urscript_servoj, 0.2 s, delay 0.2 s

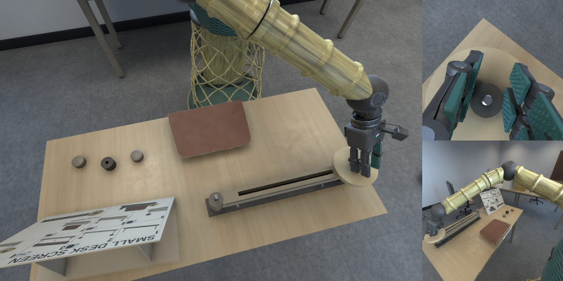R joints 110 -2 58 83 81 41 64, 838 302 892, 50 29 -82, 53 -85 1, 33. Torso joints 585. Base. Camera 1043 -153 1507, -46 2 -89, 7 100 -1
servoj([1.9172, -0.0417, 1.0110, 1.4456, 1.4064, 0.7088, 1.1212])
rq_move(181)
set_torso([0.585])
set_base([0.000, 0.000, 0.0000])

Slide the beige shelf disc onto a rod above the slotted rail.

rq_move(128)
set_base([0.000, 0.000, 0.0001])
